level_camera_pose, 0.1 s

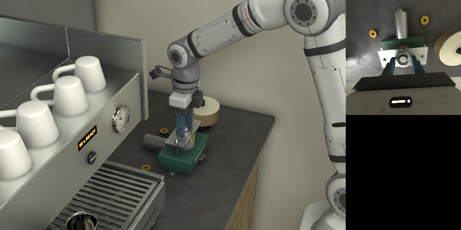R 29 763 1126, 0 100 0, 39 0 92, 45. Base. Camera 864, 0 54 84, 100 0 0
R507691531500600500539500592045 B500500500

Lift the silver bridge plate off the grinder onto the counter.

R507688531500600500539500592036
